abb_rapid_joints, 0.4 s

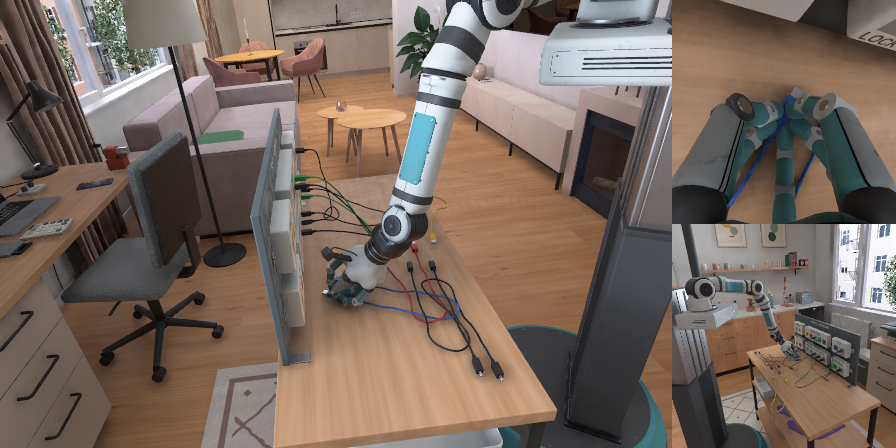R joints -57 88 74 76 -29 78, 500 452 819, 61 6 -79, -15 -97 -19, 13, tips 0 -15 146, 15 -5 145, 9 11 146, -8 12 146, -14 -6 146. Torso joints 943. Base. Camera 108 1088 1410, 45 -75 -48, -88 -47 -9
MoveAbsJ [-56.6,87.7,73.7,76.4,-29.2,78.1], vmax, fine, tool0;
g_MoveTo 13.1;
Set_thumb [0.0,-14.8,145.8];
Set_index [15.3,-5.2,145.4];
Set_middle [8.5,11.4,145.6];
Set_ring [-7.7,12.4,145.6];
Set_little [-14.0,-5.7,145.5];
Set_torso [943.1];
Set_base [0.0,0.0,0.0];

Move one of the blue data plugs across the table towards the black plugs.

MoveAbsJ [-56.6,87.2,74.3,76.1,-29.3,78.5], vmax, fine, tool0;
g_MoveTo 0.0;
Set_thumb [0.0,-12.1,144.5];
Set_index [11.8,-4.3,144.2];
Set_middle [6.1,8.3,144.5];
Set_ring [-5.7,8.5,144.4];
Set_little [-11.2,-3.7,144.1];
